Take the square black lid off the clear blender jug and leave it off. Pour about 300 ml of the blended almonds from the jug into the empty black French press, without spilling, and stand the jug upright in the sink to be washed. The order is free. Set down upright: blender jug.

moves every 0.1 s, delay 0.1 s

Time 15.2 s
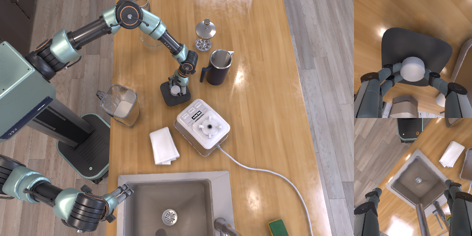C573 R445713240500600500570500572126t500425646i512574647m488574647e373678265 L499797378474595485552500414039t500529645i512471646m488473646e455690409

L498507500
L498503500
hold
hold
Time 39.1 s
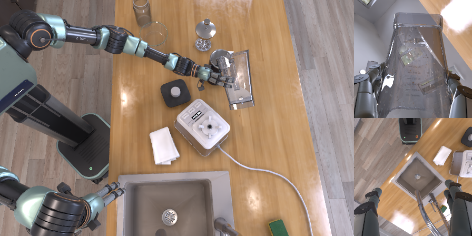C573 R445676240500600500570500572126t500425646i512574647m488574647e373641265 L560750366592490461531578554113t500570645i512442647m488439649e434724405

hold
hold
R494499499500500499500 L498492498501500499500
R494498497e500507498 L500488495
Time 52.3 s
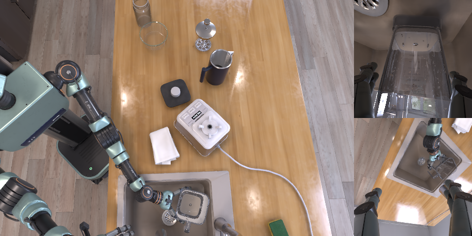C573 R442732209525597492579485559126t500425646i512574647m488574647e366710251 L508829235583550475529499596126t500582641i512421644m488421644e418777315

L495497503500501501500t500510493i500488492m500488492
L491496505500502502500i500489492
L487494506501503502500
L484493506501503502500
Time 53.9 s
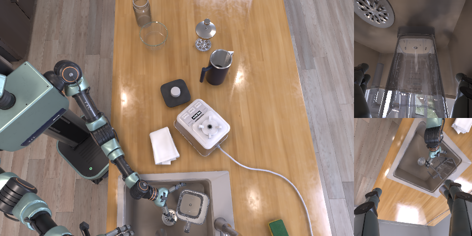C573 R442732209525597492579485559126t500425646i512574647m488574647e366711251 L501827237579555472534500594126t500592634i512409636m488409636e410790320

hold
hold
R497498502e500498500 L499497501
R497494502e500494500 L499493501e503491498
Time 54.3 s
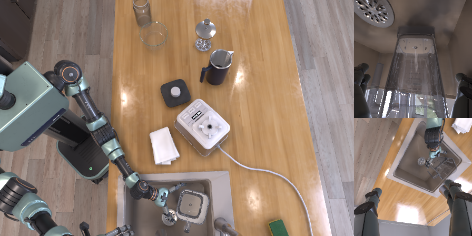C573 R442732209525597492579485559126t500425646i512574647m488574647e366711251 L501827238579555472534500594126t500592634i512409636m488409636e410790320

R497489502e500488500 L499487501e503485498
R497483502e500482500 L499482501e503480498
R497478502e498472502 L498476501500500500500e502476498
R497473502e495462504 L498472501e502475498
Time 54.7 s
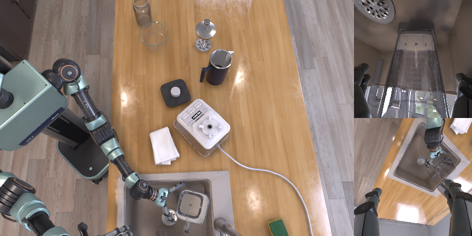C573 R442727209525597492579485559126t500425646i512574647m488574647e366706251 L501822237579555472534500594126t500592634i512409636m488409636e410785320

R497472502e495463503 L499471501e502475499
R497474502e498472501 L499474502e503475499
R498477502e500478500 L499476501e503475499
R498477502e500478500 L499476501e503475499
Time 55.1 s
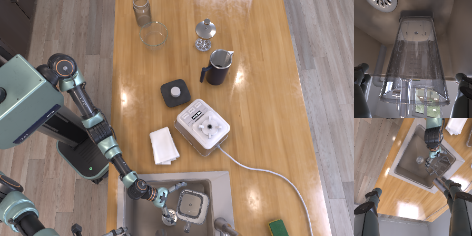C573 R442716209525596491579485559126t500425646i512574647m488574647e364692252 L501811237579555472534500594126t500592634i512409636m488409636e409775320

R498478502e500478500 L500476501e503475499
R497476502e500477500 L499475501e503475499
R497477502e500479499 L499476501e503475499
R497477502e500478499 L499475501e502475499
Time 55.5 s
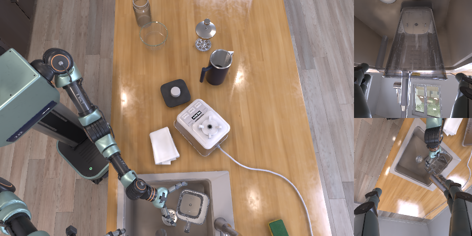C573 R442706209525596491579485559126t500425646i512574647m488574647e364681252 L501801237579555472534500594126t500592634i512409636m488409636e409765320

R497478502e500479499 L499477502e503476499
R497477502e500478500 L499476501e503475499
R497477502e500479499 L499476501e503475498
R497479502e501480499 L499477501e503475499
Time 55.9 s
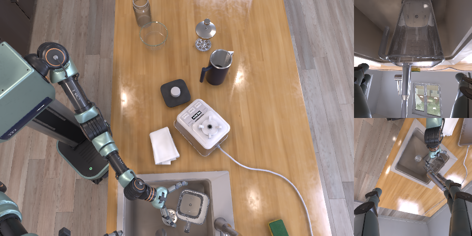C573 R442696209525596491579485559126t500425646i512574647m488574647e364671252 L501791237579555472534500594126t500592634i512409636m488409636e409755320

R497481502e502485498 L499479501e503475499
R497485502e505497496 L499484501e503477499
R497491502e504500497 L499489501e503484499
hold
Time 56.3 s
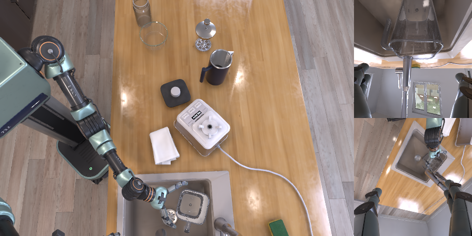C573 R442687209525596492579485559126t500425646i512574647m488574647e365666251 L501783237579555472534500594126t500592634i512409636m488409636e410746320

L499498502
hold
hold
hold
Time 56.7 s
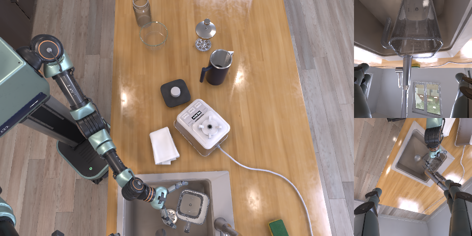C573 R442687209525597492579485559126t500425646i512574647m488574647e366666251 L501782237579555472534500594126t500592634i512409636m488409636e410745320

hold
hold
hold
hold
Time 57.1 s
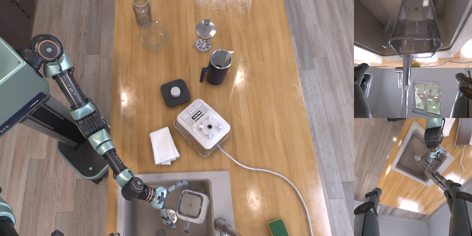C573 R442687209525597492579485559126t500425646i512574647m488574647e366666251 L501782238579555472534500594126t500592634i512409636m488409636e410745320

hold
hold
hold
hold
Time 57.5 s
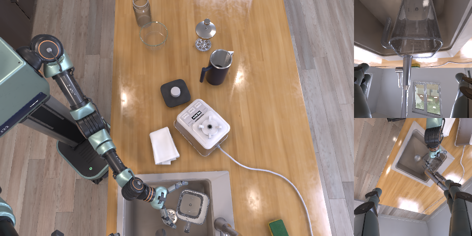C573 R442687209525597492579485559126t500425646i512574647m488574647e366666251 L501782237579555472534500594126t500592634i512409636m488409636e410745320

hold
hold
hold
hold
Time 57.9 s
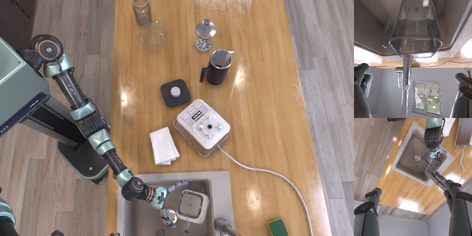C573 R442687209525597492579485559126t500425646i512574647m488574647e366666251 L501782237579555472534500594126t500592634i512409636m488409636e410745320

hold
hold
hold
hold
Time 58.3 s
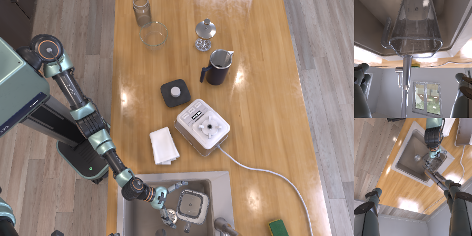C573 R442687209525597492579485559126t500425646i512574647m488574647e366666251 L501782237579555472534500594126t500592634i512409636m488409636e410745320

done
